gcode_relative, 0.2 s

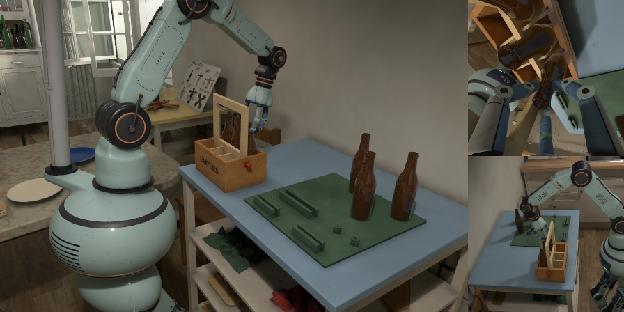R 393 -159 197, -28 13 -95, 9 -98 -16, 24, tips 0 -20 146, 17 10 146, -19 10 146. Base. Camera -635 -735 596, 78 49 -39, 53 -85 1

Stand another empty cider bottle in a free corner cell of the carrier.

G91 G1 X0.0 Y0.0 Z0.0 A0.0 B0.0 C0.0 S28.5
M100 (thumb) 0.0 -6.5 1.1
M100 (index) 7.2 3.2 1.3
M100 (middle) -6.6 5.0 1.3
